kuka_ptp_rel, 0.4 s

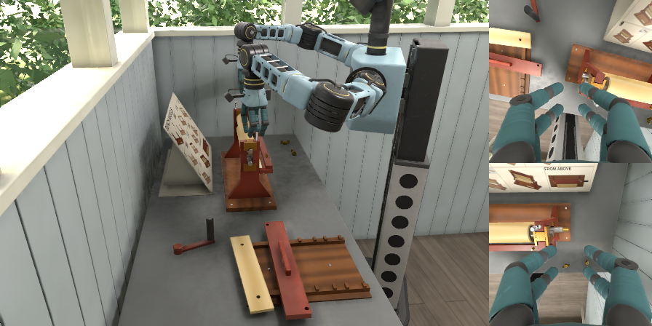R joints 107 24 -95 75 -76 96 -61, 535 -105 295, 0 0 -100, 38 -92 0, 38, tips 19 -27 131, 19 27 131, -19 27 131, -19 -27 131. L joints 117 79 -99 122 -76 102 -10, 378 313 283, 0 0 -100, 58 -82 0, 21, tips 19 20 130, 19 -18 130, -19 -18 130, -19 20 131. Torso joints 673. Base. Camera 79 1365 705, 27 -86 -44, -95 -30 0

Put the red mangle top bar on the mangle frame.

R: PTP_REL {A1 1.52, A2 11.02, A3 0.40, A4 1.27, A5 -1.29, A6 3.20, A7 -9.33}
R: GRIP(38.6)
R: SET_thumb({thumb_x 0.0, thumb_y -1.2, thumb_z 0.0})
L: PTP_REL {A1 -4.48, A2 19.36, A3 -1.14, A4 4.69, A5 -9.17, A6 -0.92, A7 6.29}
L: GRIP(25.4)
